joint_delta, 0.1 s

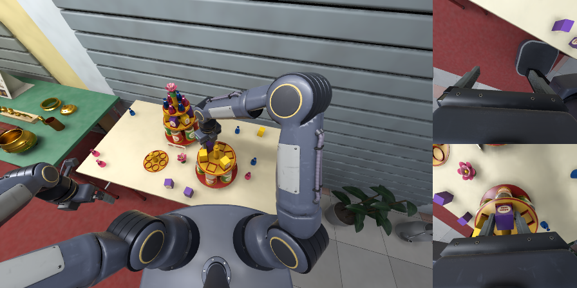R joints -31 49 3 91 -24 54 10, 444 37 189, 0 0 -100, 63 -78 0, 42. L joints -18 -23 -62 129 -43 55 -17, 176 441 220, 0 0 -100, 7 -100 0, 110. Torso joints 573. Base. Head 0 56. Camera 43 2 794, 56 0 -83, 0 -100 0

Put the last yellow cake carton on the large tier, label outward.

R497487504495505519497500 B500500500 E500500
